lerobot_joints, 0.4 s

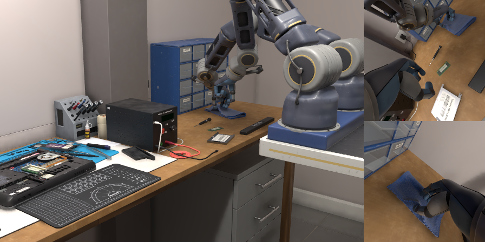R joints 3 68 -12 70 136 -48 -48, 800 -361 789, 15 -12 -98, -24 -97 8, 27, tips 13 20 104, 18 59 105, 3 59 105, -11 60 103. L joints -6 39 34 126 -119 36 130, 616 -112 874, 0 0 -100, -98 18 0, 12, tips 14 -22 90, 14 -57 92, 6 -36 62, -9 -34 55. Torso joints 527. Camera -233 1266 1238, 58 -77 -26, -80 -61 0
{"right_j1.pos": 2.9, "right_j2.pos": 68.0, "right_j3.pos": -12.3, "right_j4.pos": 69.6, "right_j5.pos": 135.7, "right_j6.pos": -48.0, "right_j7.pos": -48.3, "right_grip.pos": 33, "right_thumb_x.pos": 12.6, "right_thumb_y.pos": 19.7, "right_thumb_z.pos": 104.3, "right_index_x.pos": 17.6, "right_index_y.pos": 58.9, "right_index_z.pos": 105.2, "right_middle_x.pos": 3.2, "right_middle_y.pos": 59.4, "right_middle_z.pos": 105.0, "right_ring_x.pos": -10.6, "right_ring_y.pos": 59.6, "right_ring_z.pos": 102.6, "left_j1.pos": -6.3, "left_j2.pos": 38.7, "left_j3.pos": 34.2, "left_j4.pos": 125.5, "left_j5.pos": -119.0, "left_j6.pos": 35.6, "left_j7.pos": 130.2, "left_grip.pos": 15, "left_thumb_x.pos": 14.3, "left_thumb_y.pos": -21.9, "left_thumb_z.pos": 90.5, "left_index_x.pos": 14.4, "left_index_y.pos": -56.9, "left_index_z.pos": 91.5, "left_middle_x.pos": 5.6, "left_middle_y.pos": -36.2, "left_middle_z.pos": 62.1, "left_ring_x.pos": -8.5, "left_ring_y.pos": -33.8, "left_ring_z.pos": 55.2, "t1.pos": 527.3}

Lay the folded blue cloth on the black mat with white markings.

{"right_j1.pos": 1.5, "right_j2.pos": 64.6, "right_j3.pos": -12.7, "right_j4.pos": 72.7, "right_j5.pos": 134.6, "right_j6.pos": -47.1, "right_j7.pos": -46.3, "right_grip.pos": 37, "right_thumb_x.pos": 12.6, "right_thumb_y.pos": 18.4, "right_thumb_z.pos": 104.2, "right_index_x.pos": 17.6, "right_index_y.pos": 60.1, "right_index_z.pos": 105.4, "right_middle_x.pos": 3.2, "right_middle_y.pos": 60.5, "right_middle_z.pos": 105.0, "right_ring_x.pos": -10.6, "right_ring_y.pos": 60.6, "right_ring_z.pos": 102.5, "left_j1.pos": -6.3, "left_j2.pos": 38.7, "left_j3.pos": 34.2, "left_j4.pos": 125.6, "left_j5.pos": -119.0, "left_j6.pos": 35.5, "left_j7.pos": 130.2, "left_grip.pos": 15, "left_thumb_x.pos": 14.5, "left_thumb_y.pos": -21.3, "left_thumb_z.pos": 89.9, "left_index_x.pos": 14.8, "left_index_y.pos": -56.9, "left_index_z.pos": 91.8, "left_middle_x.pos": 5.6, "left_middle_y.pos": -36.2, "left_middle_z.pos": 62.2, "left_ring_x.pos": -8.6, "left_ring_y.pos": -34.2, "left_ring_z.pos": 55.0, "t1.pos": 527.3}
